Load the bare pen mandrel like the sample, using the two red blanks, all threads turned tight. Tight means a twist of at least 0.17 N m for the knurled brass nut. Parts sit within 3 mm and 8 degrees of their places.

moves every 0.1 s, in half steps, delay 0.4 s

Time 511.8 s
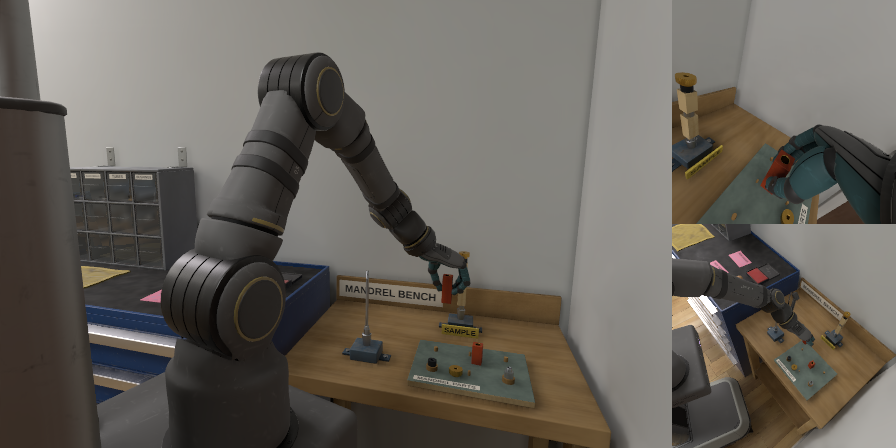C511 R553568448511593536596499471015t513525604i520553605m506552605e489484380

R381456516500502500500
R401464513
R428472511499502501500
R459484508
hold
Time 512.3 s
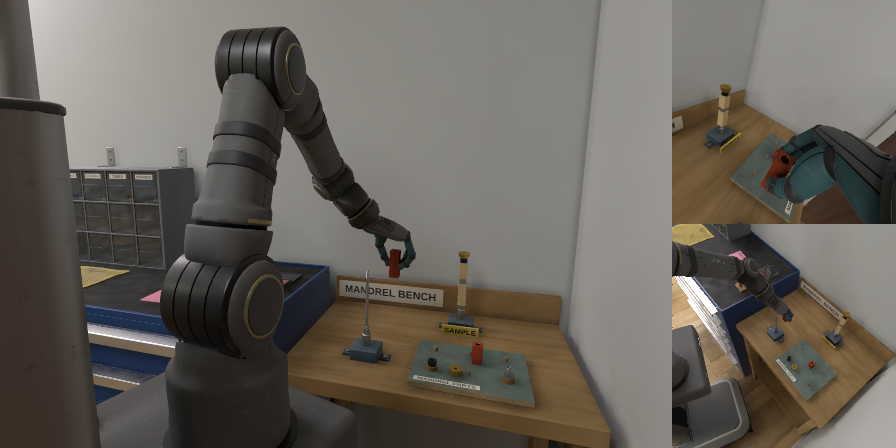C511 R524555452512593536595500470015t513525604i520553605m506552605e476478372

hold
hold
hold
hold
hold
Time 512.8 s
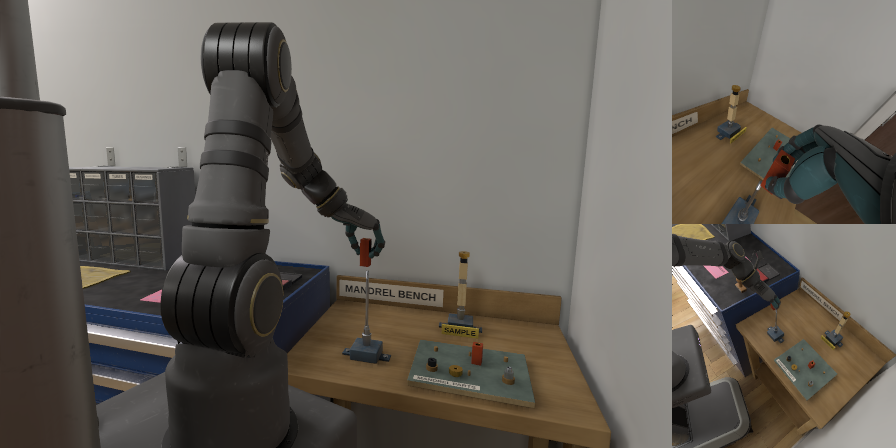C511 R514552453512593535595500469015t513525604i520553605m506552605e474478371

R504506507500494500500
R509512514501490499500
R510518515501488499500
R509518511
R504518507500496500500
R503520503
R501526501
R501534499
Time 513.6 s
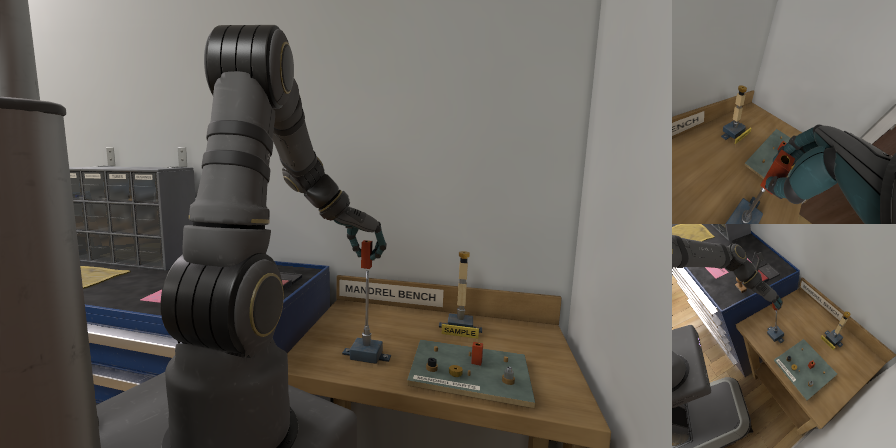C511 R515554455510593536596499474015t513525604i520553605m506552605e475478372

R501542499
R501550499
R501562499
R501572499
R500580500
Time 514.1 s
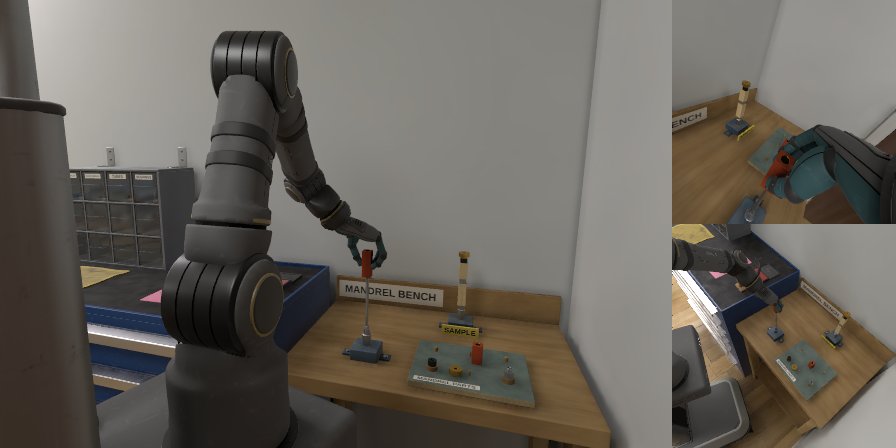C511 R515559456510593536597499475015t513525604i520553605m506552605e476479375

R500580500
R501574499
R501566499
R501550499
R501536499
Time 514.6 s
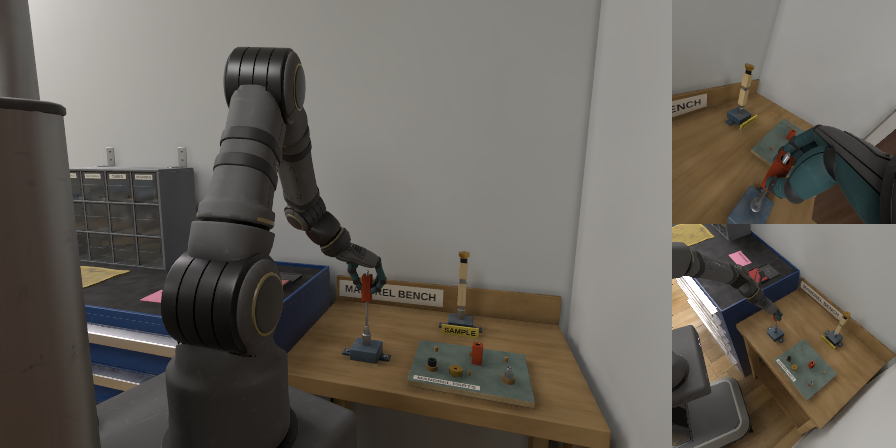C511 R515573456510593536597499474015t513525604i520553605m506552605e478482381

R503526500
R500520500
R501514501
hold
hold
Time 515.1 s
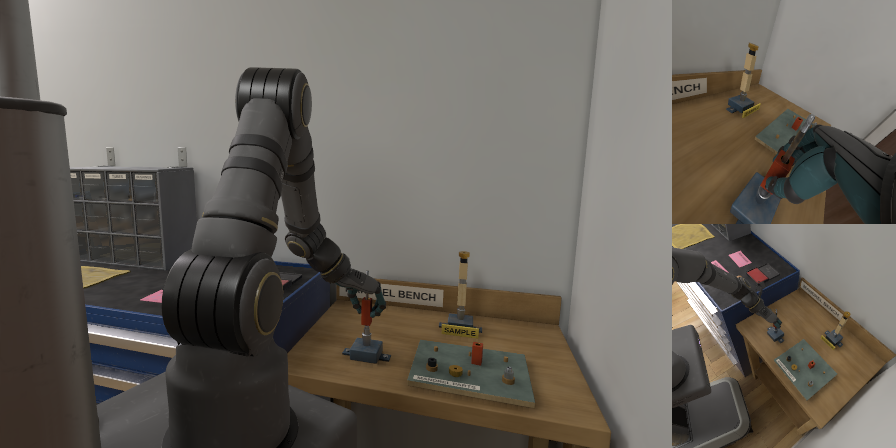C511 R515585456510593536597499474015t513525604i520553605m506552605e479486389

hold
Rt501505499i500497499m500497499
Rt500501500i500499500m500499500
Rt500499500i500501500m500501500
Rt500499500i500502500m500502500
Rt500498500i500503500m500503500
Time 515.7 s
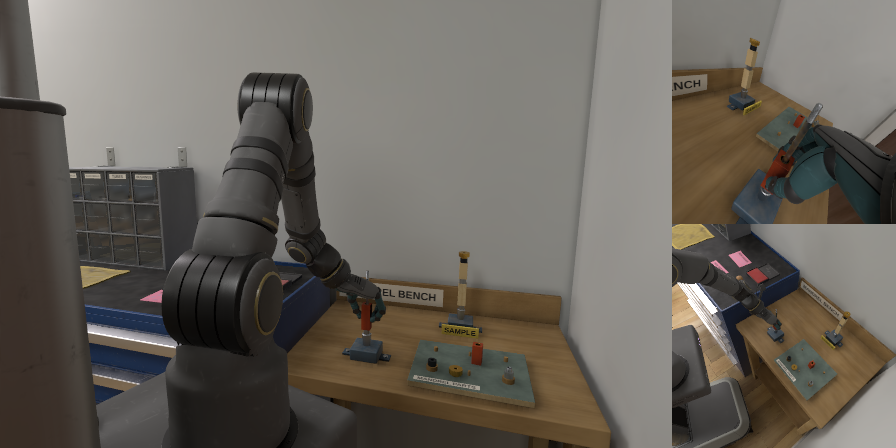C511 R515588456510593536597499474015t513525604i520553605m506552605e479488390

Rt500497500i500503500m500503500
Rt500495500i500505500m500506500
hold
hold
hold
R500494489i500501500
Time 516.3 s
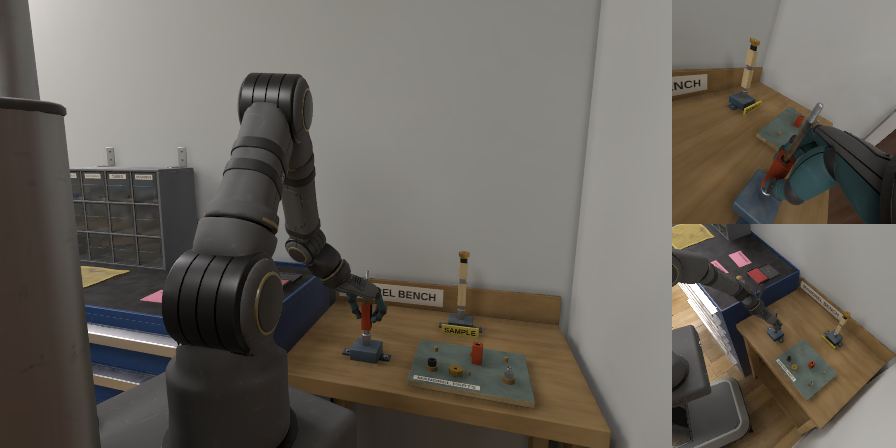C511 R515588456510593536597499475021t513522604i520556605m506555605e479488390

R498484470
R506468448500502500500
R523450428497506500500
R554450421496510501500
R585468424494514503500
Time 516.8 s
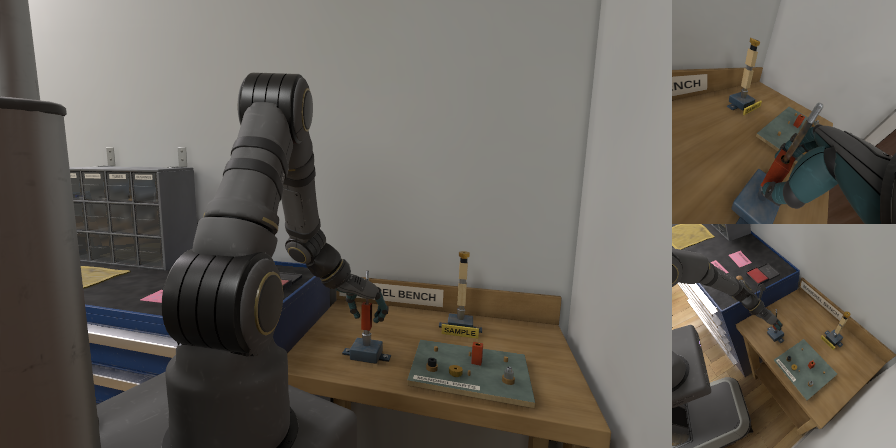C511 R515588456510593536597499475029t513518604i520560605m506560605e479487390

R611496435494514503500
R625516443494514503500
R629524450496514501500e548516511
R631528451496514501500
R632528453496514501500
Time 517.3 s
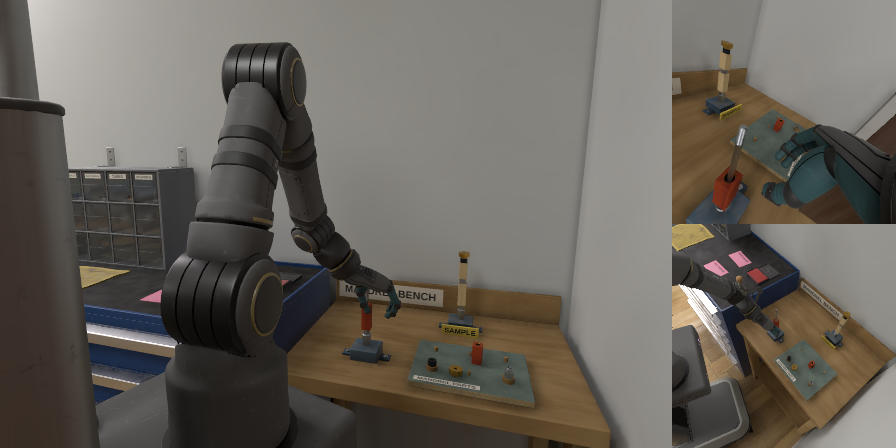C511 R522579442511593534595499470030t513518604i520561605m506560605e478481378

R632528453496514501500
R629526453496514501500
R627526453497514500500
R611524457497512500500
R587520468497508500500
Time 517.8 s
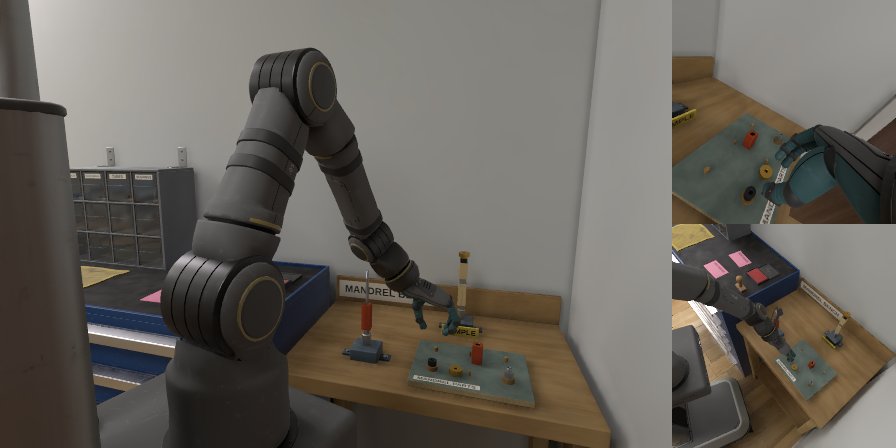C511 R549584431513595530592500461030t513518604i520561605m506560605e488484380

R559512479499506501500
hold
R511500497
hold
hold
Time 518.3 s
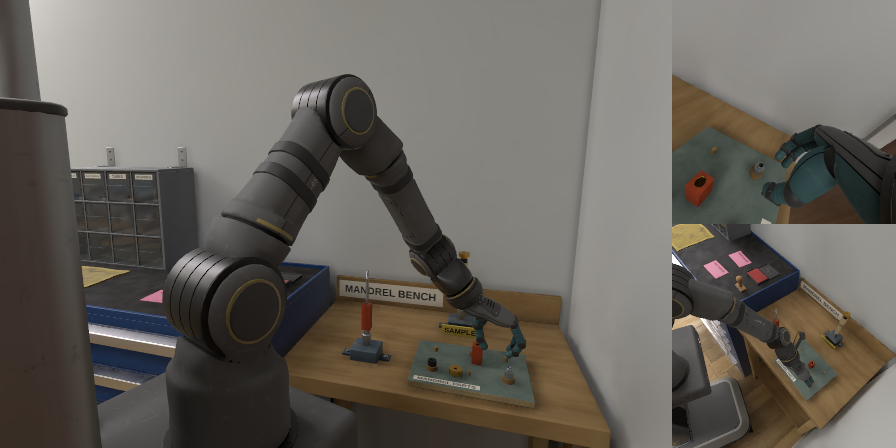C511 R574590421514596526588500452030t513518604i520561605m506560605e500491383

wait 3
R503518506
R504536513500500497500
R507554518
R509556520
R510548515
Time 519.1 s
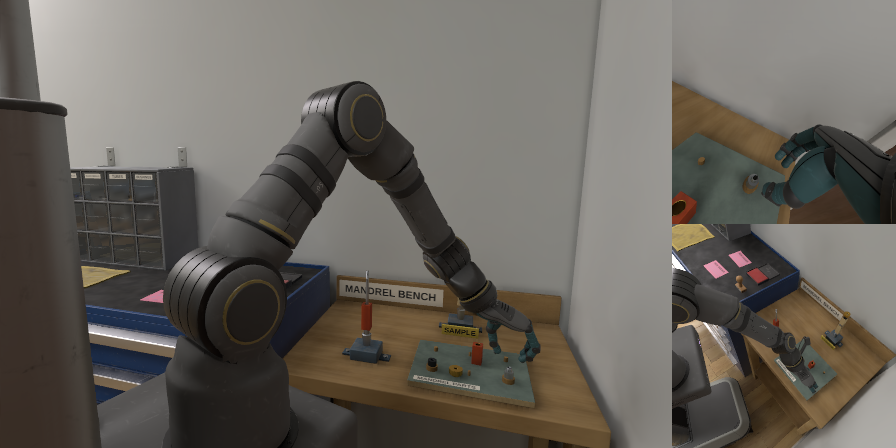C511 R577590420514596525587500451030t513518604i520561605m506560605e502492384

R507536513
R504520507
hold
hold
R500500500
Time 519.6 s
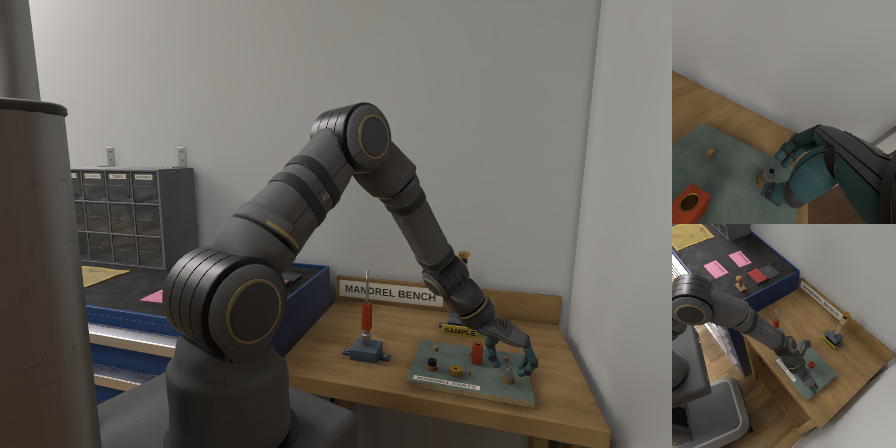C511 R579600423515596525587499451030t513518604i520561605m506560605e505499390

hold
Rt500503500i500498500m500497500
Rt500505500i500495500m500495500
Rm500495500
Rt499504500i500495500m500495500
Rt499504500i500495500m500495500
Rt500504500i500495500m500495500
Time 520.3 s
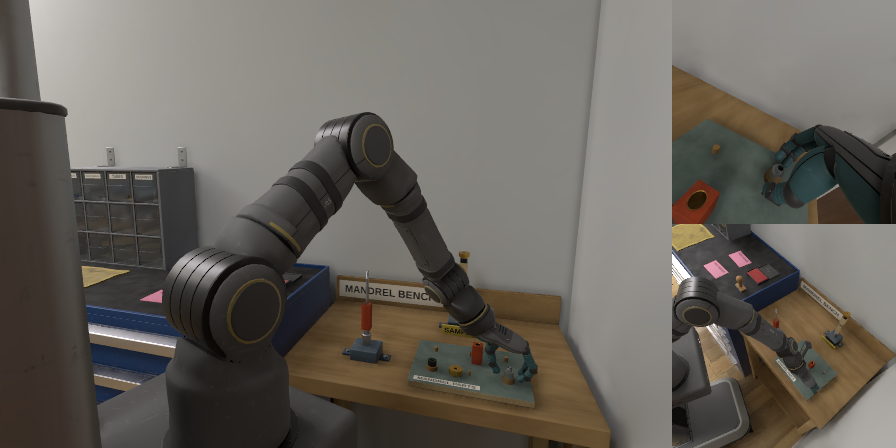C511 R579602424515596525587499451029t513519604i520560605m506560605e505501391

Rt500504500i500495500m500495500
Rt500504500i500495500m500499500
Rt500504500i500495500
Rt500501500i500498500m499498499
Rt501504498i499498499m499495498
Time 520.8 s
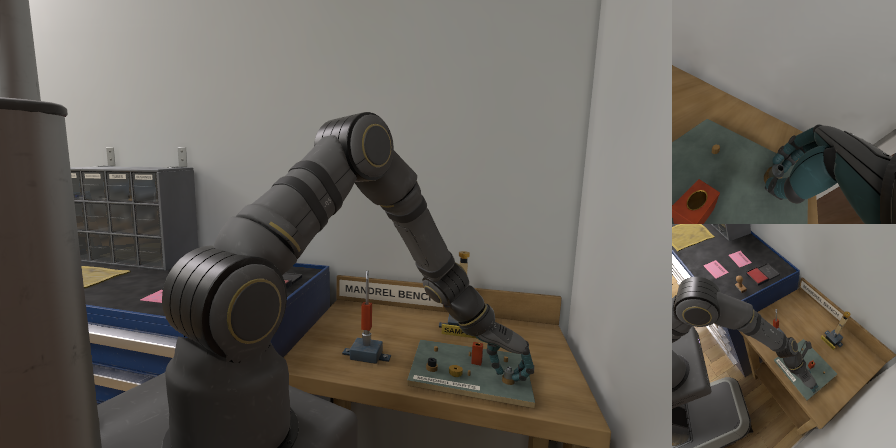C511 R579602424515596525587499451015t513525604i520553605m506552606e505501391

Rt501508497i499497498m499493497
R500498500t501511496i499496498m500492497
R499480501t501510497i499495498
R492458503
R471440513501498501500e478458471
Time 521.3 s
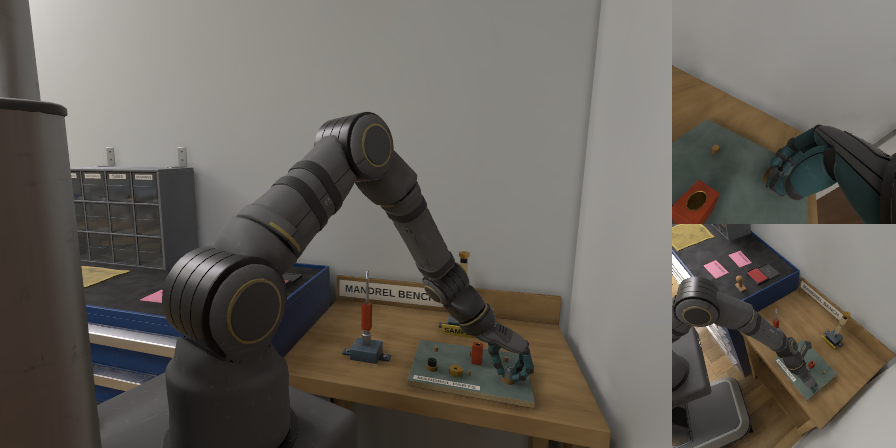C511 R579602424515596525587499451011t512527605i521549606m505552606e505501391

R442434525501494501500t501506499i499497499m499495498e464450471
R417432537500492500500e453446471
R402432544499492501500
R396432547499492501500t501508497
R393432547499492501500t500509497i499496499m500495498
